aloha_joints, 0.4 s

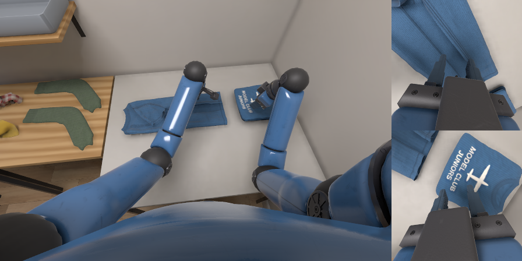R joints 19 16 119 15 -114 -52, 533 -319 895, 39 11 -91, 63 -76 18, 43. L joints -30 35 82 -9 -105 75, 598 -51 853, 25 2 -97, 72 -67 17, 44. Torso joints 575. Base. Camera 96 -7 1483, 48 -5 -87, -11 -99 0
[-0.532, 0.603, 1.429, -0.151, -1.826, 1.316, 0.47, 0.337, 0.278, 2.079, 0.257, -1.990, -0.915, 0.46, 0.575, 0.000, 0.000, 0.000]

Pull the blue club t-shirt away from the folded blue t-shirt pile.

[-0.593, 0.646, 1.343, -0.159, -1.778, 1.110, 0.44, 0.402, 0.239, 2.120, 0.318, -1.976, -0.750, 0.46, 0.575, 0.000, 0.000, 0.000]
